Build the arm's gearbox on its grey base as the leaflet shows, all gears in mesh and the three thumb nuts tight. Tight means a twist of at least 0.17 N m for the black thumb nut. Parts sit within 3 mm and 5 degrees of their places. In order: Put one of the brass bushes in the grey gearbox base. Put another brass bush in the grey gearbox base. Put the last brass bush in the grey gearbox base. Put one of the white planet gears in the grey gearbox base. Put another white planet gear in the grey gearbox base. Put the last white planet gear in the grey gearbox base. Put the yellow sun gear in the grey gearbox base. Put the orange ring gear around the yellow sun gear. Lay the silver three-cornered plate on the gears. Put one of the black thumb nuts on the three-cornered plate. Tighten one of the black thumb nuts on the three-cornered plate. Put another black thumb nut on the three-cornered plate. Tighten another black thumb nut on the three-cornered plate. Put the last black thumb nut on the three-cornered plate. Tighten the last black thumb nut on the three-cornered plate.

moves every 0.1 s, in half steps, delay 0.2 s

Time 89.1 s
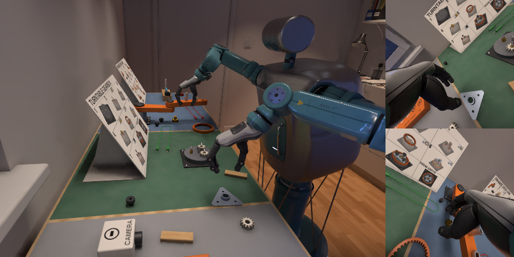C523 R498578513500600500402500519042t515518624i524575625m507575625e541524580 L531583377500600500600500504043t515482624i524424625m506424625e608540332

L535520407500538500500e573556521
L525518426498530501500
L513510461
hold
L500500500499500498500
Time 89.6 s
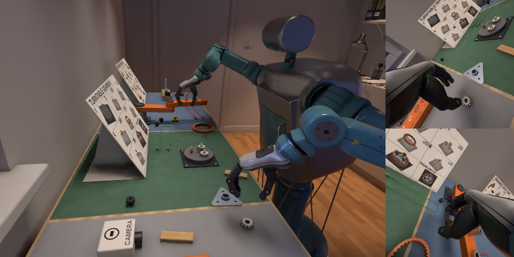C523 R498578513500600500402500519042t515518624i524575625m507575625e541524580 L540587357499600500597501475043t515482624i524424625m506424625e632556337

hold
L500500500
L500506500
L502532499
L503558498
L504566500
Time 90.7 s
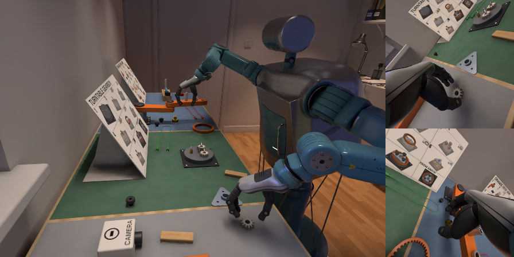C523 R498578514500600500402500519042t515518624i524575625m507575625e541524580 L541602356500600500597500475043t515482624i524424625m506424625e635557338

L500512500
hold
hold
hold
Lt500495500i500505500m500505500
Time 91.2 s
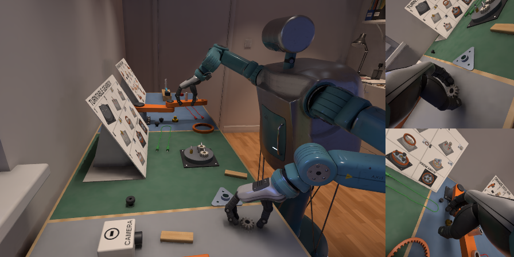C523 R498578514500600500402500519042t515518624i524575625m507575625e541524580 L541607356500600500597500475043t515482624i524424625m506424625e635558338

hold
Lt500495500i500505500m500505500
Lt500496500i500505500m500505500
Lt500496500i500505500m500505500
Lt500496500i500505500m500505500
Lt500501500i500505500m500499500
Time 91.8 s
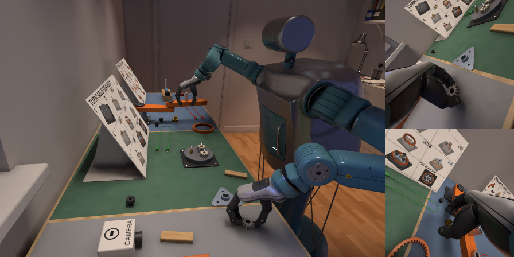C523 R498578514500600500402500519042t515518624i524575625m507575625e541524580 L541607356500600500597500475030t515476625i524431625m506431625e635558338

Li500505500
Lt500495499i500501499m500503499
Lt501489498i500501499m500505499
Lt501485497i499503499m500507498
Lt501488497
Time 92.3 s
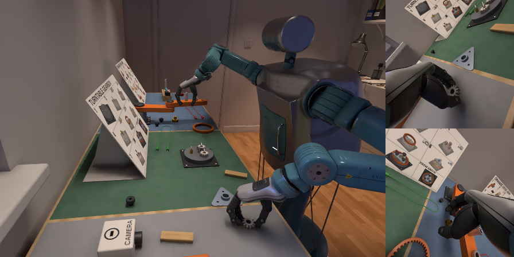C523 R498578514500600500402500519042t515518624i524575625m507575625e541524580 L541607356500600500597500475028t515477625i524435625m506432625e635558338

L500488500i499505499
L500468500
L498444505500502500500
L494428515499504498500
L484426534499514498500
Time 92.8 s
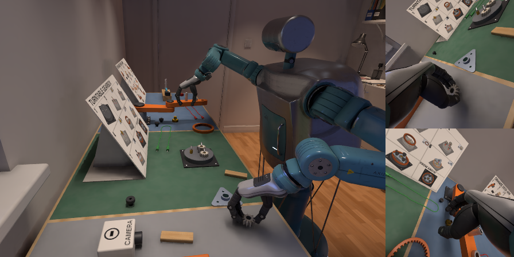C523 R498578514500600500402500519042t515518624i524575625m507575625e541524580 L541603357500600500597500475026t516474624i524434626m507432625e635557338

L473438558500526500500
L462454580500534500500
L457470595500534500500
L456484598502534499500
L460492593503536501500
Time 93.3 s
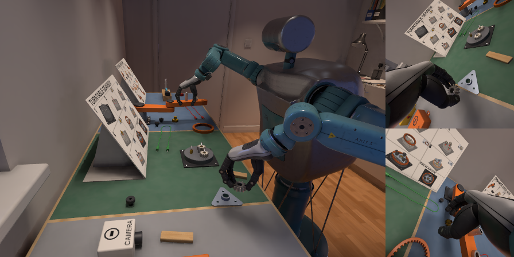C523 R498578513500600500402500519042t515518624i524575625m507575625e540524580 L535587370500600499590499456026t516474624i524434626m507432625e624550334

L459496591503536501500e406446504
Re502496499 L458498597501534502500e398440513
L456498598500534500500
L458498592500534500500
L458494590501536502500
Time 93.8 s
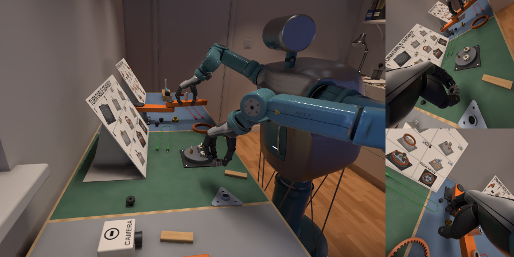C523 R498578514500600500402500519042t515518624i524575625m507575625e541523580 L524585396500600499572499430026t516474624i524434626m507432625e599535333

L460492589501536502500e403470547
L459496591503534501500e407480552
L458502594503532501500e409492558
L459512596500532500500e407500568
L459524599500530500500e409508576
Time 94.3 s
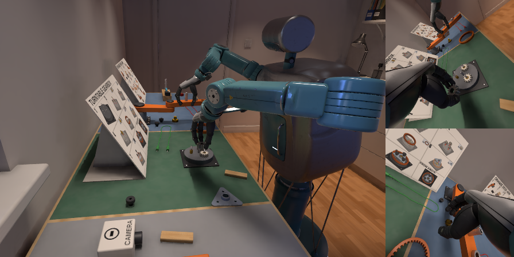C523 R498578514500600500402500519042t515518624i524575625m507575625e541523580 L513584420501600500546499411026t516474624i524434626m507432625e572526344

L469526579501522502500
L484516541
hold
hold
hold
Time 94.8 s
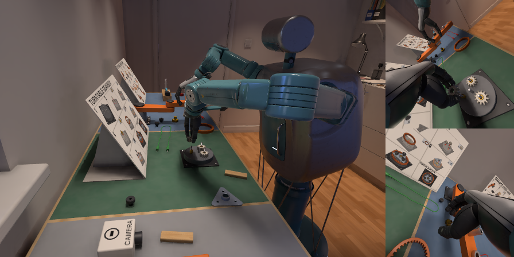C523 R498578514500600500402500519042t515518624i524575625m507575625e541523580 L505588438500600499529499404026t516474624i524434626m507432625e553528359

hold
hold
L503518496502492499500
L504538495502486499500
L503544496500490500500
L502536499
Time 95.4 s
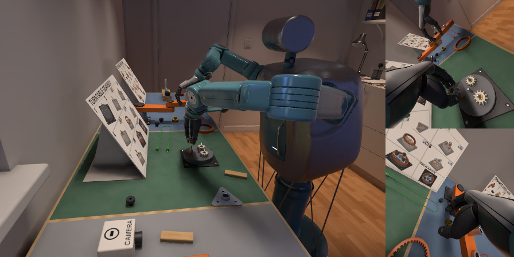C523 R498578514500600500402500519042t515518624i524575625m507575625e541523580 L505591437500600500533500406026t516474624i524434626m507432625e554528359

L500526500t500490498i499506498
L500518500
L500510500
hold
hold
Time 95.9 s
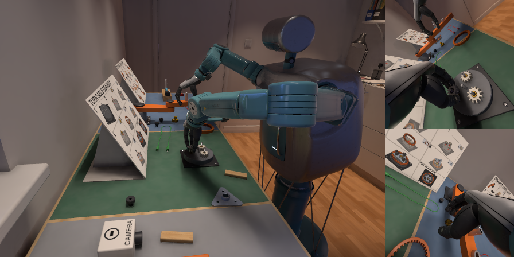C523 R498578514500600500402500519042t515518624i524575625m507575625e541523580 L505599437500600500535500406026t515474624i524435625m507432625e553532358

hold
L500510500
L502518499e496502505
L502516499
hold
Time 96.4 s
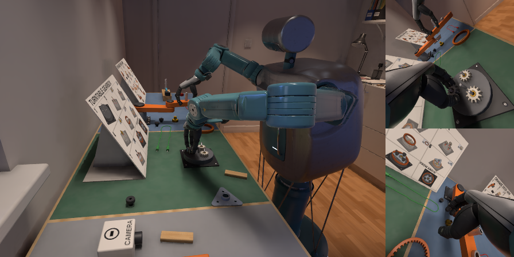C523 R498578514500600500402500519042t515518624i524575625m507575625e541523580 L505600437500600500535500406026t515475624i524435625m507432625e553532358

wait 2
Rt500499500i499502500 Lt502490498i500505499
Rt500493501i498509502m499490495
Rt500482501i496519501m498477480
Rt500476500i493525499m499471461
Rt500479498i494518498m501480457
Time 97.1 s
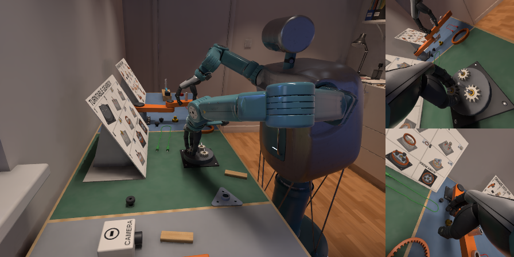C523 R498578514500600500402500519044t515516625i523578626m507573624e541523580 L505601437500600500535500406026t515474624i524435625m507432625e552532359

Rt500486497i495511497m501493472
hold
Rm500500496
Ri500503499
hold
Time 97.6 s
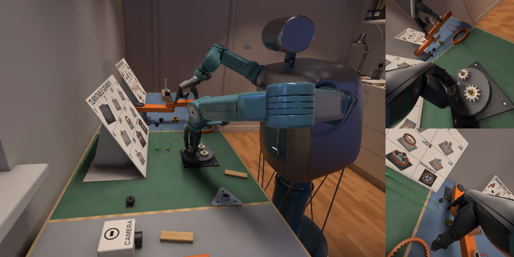C523 R498578514500600500402500519069t515489623i515603625m506544576e541523580 L505601437500600500535500406026t515474624i524435625m507432625e552532359

hold
hold
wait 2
Lt503490498m499507497
hold
hold
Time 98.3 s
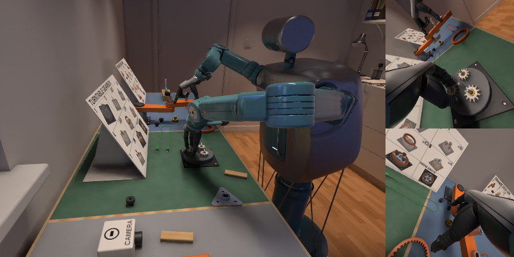C523 R498578514500600500402500519072t515488623i515605624m506544574e541523580 L505601437500600500535500406026t515474624i524435625m507432625e552532359

L502500499
hold
hold
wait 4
R497496504498500501500t501502501i500499500 Lt501491498i498506498m501506498
R480480530486496503500t501512502i500494502 Lt501496499i499503499m500503499
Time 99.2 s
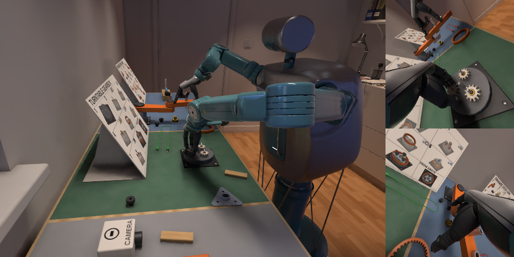C523 R498578514500600500402500519072t515488623i515605624m506544574e541523580 L505601437500600500535500407025t516474624i524435625m505433625e552532359

R459464557472492504500t501517501i500489501 Lt500501500i501500500m499500500
R448460575464490506500i500489500 Li501499500m500499500
R444466579464490506500t500511500i500490500 L500496500t500502500i500498500m500499500
R445478586463490504500t499511500i500490500 L500482500t500502500i500498500m500498500
R448492591463492504500t499514500i499489500 L500464500t500503500i500497500m500497500
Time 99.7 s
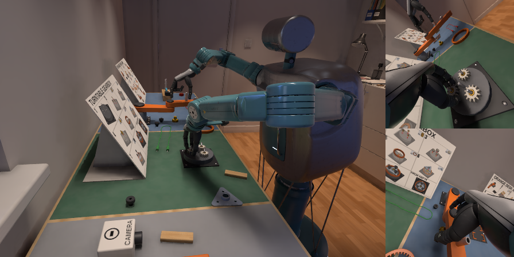C523 R489571525497598480401500513048t516504624i515591626m506544574e553531591 L505601437500600500535500406029t516476624i525433625m505431625e553532359

R461512599463492504500t500512500i500490500 L502444495500498500500t500505500i500492500m500494500
R477532598465490503500t500510500i500490500 L504432482500496500500i499493500m501496500
R488564578465490503500t500508500i500488500 L511438450500490500500m501497500e546470463
R498590549465490503500t500500499i500496499 L520456416500484500500e571478442
R506604519464492502500t500498500i500497500 L526470394500480500500
